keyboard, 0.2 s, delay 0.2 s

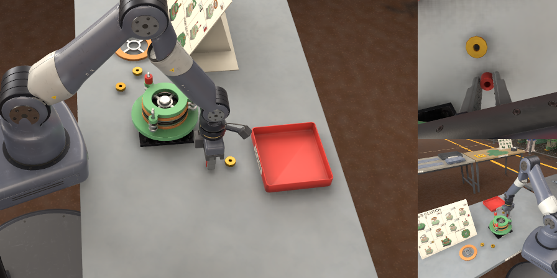R 76 1459 1135, 1 100 0, 15 0 -99, 21. Base. Camera 2277, 4 77 64, 100 -5 0

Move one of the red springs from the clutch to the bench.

> r1 z14
